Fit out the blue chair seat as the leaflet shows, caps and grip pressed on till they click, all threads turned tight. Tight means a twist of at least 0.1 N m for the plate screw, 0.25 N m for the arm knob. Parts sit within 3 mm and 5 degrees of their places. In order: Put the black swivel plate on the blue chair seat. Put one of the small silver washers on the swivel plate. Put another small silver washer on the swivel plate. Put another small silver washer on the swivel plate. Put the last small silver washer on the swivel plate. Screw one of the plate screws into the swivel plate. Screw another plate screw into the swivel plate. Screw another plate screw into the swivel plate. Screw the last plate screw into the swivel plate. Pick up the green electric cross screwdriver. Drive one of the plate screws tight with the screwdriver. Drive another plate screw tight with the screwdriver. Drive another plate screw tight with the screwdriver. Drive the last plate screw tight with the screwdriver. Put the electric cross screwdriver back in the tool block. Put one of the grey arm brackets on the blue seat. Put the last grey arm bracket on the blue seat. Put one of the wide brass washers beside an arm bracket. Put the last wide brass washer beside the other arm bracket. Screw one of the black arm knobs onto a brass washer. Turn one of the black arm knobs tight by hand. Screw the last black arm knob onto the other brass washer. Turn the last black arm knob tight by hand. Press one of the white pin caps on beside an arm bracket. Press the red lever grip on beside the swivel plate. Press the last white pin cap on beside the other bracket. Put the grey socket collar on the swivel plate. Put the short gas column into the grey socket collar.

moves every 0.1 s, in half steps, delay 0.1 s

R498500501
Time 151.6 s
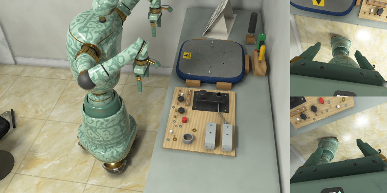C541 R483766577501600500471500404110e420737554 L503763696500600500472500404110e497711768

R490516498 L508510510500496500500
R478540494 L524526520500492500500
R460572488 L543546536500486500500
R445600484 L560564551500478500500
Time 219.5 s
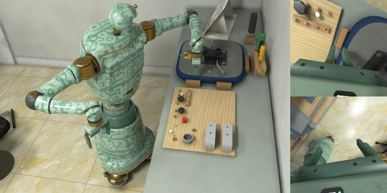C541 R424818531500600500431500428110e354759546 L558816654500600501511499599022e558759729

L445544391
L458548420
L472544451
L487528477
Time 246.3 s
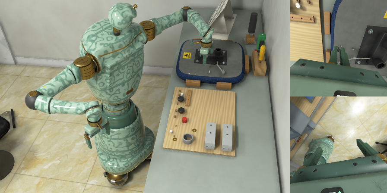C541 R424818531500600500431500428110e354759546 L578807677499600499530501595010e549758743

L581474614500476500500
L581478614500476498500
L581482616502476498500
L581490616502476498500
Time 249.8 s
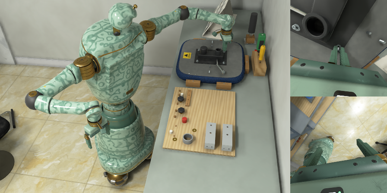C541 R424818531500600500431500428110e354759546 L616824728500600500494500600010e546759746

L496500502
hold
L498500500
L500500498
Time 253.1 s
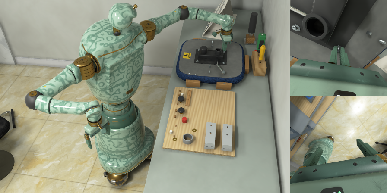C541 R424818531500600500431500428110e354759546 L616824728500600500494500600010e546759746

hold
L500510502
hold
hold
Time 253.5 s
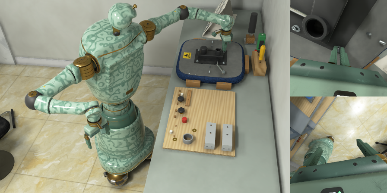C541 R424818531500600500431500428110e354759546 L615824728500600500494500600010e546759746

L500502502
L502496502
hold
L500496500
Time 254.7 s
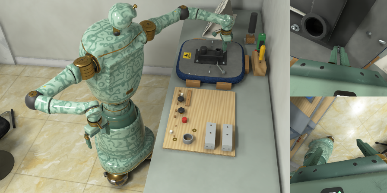C541 R424818531500600500431500428110e354759546 L616824728500600500494500600010e546759746

hold
hold
L500502502
L500496502
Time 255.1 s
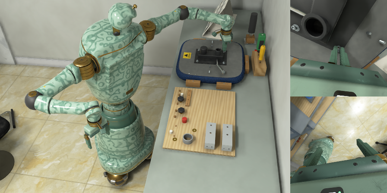C541 R424818531500600500431500428110e354759546 L615824728500600500494500600010e546759746

L498496500
L496496498
hold
L498500500
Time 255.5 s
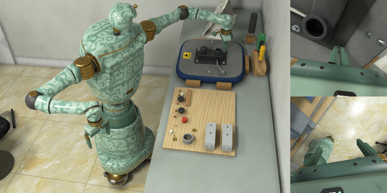C541 R424817531500600500431500428110e354759546 L615823728500600500494500600010e546759746

L500502502
L500502502
L500504502
hold
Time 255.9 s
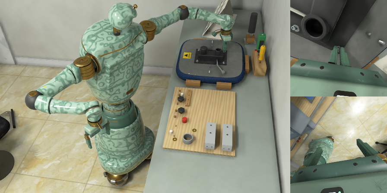C541 R424817531500600500431500428110e354759546 L615824728500600500494500600010e546759746

L500506502
L500508500
hold
hold
L502504498
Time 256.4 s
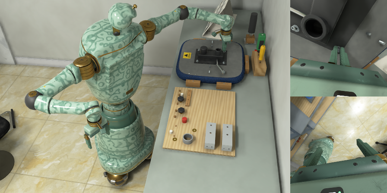C541 R424818531500600500431500428110e354759546 L615824728500600500494500600010e546759746

L504502496
hold
L502500500
L498500502
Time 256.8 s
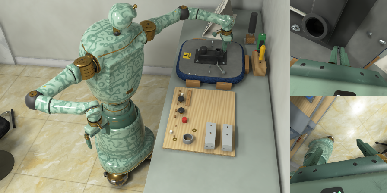C541 R424818531500600500431500428110e354759546 L616824728500600500494500600010e546759746

hold
L496500500
L496500498
hold
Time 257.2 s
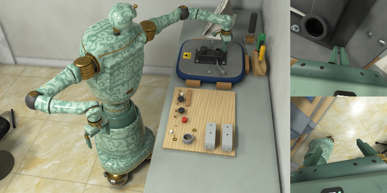C541 R424817531500600500431500428110e354759546 L615824728500600500494500600010e546759746

L500498496
hold
L502500498
L504500500
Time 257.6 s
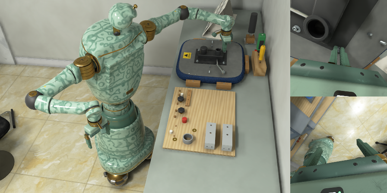C541 R424817531500600500431500428110e354759546 L615824727500600500494500600010e546759746

L502500502
hold
L498500502
L498504502
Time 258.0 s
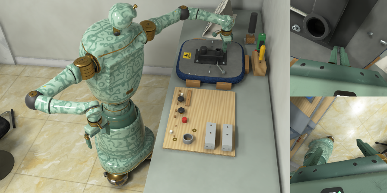C541 R424818531500600500431500428110e354759546 L616824727500600500494500600010e546759746

L498506502
hold
hold
hold
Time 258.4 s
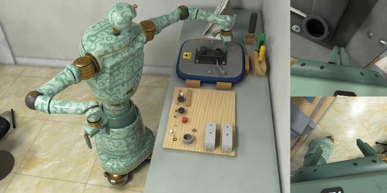C541 R424818531500600500431500428110e354759546 L615824727500600500494500600010e546759746

L500502500
L502500500
L502498500
hold
hold
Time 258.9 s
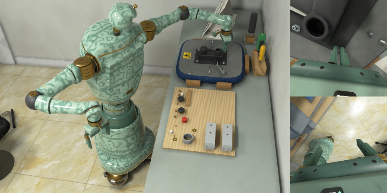C541 R424818531500600500431500428110e354759546 L616824727500600500494500600010e546759746

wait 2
L498502500
hold
L500502500
L500504500
hold
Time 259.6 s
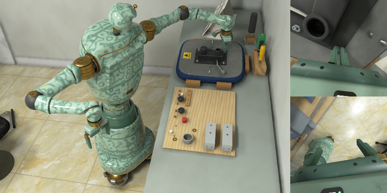C541 R424818531500600500431500428110e354759546 L615824727500600500494500600010e546759746

L500502500
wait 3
L498504500
L500504502
L502502502
hold
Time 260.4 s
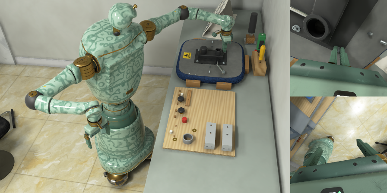C541 R424818531500600500431500428110e354759546 L615824727500600500494500600010e546759746

L504504500
L502504498
L500502498
L500502496
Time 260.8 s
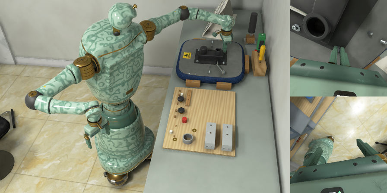C541 R424818531500600500431500428110e354759546 L616824727500600500494500600010e547759746

L498502496
L496502496
L496502498
L496502500
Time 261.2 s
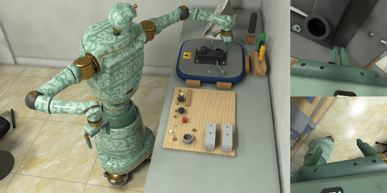C541 R424818531500600500431500428110e354759546 L616824727500600500494500600010e546759746

L496502504
L496502506
L498502506
L502502502
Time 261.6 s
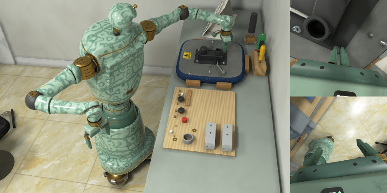C541 R424818531500600500431500428110e354759546 L615824727500600500494500600010e546759746

L502504498
hold
hold
hold
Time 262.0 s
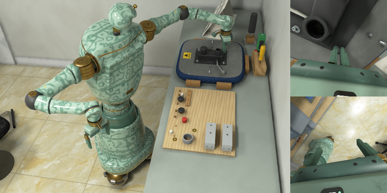C541 R424818531500600500431500428110e354759546 L615825727500600500494500600010e546759746

L500504500
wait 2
L500502500
L502502500
L504502502
L506502504
hold
L506504502
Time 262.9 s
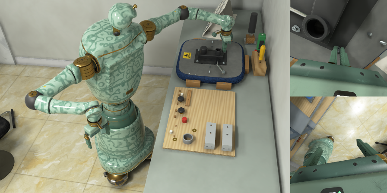C541 R424818531500600500431500428110e354759546 L615824727499600500494500600010e546759746

hold
L504502502
L504502500
L502504498
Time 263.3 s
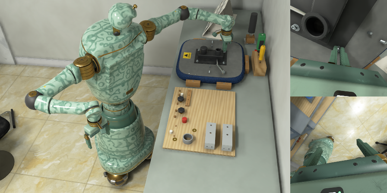C541 R424818531500600500431500428110e354759546 L616824728499600500494500600010e547759745

L502504496
L500502494
L500502492
L500502492
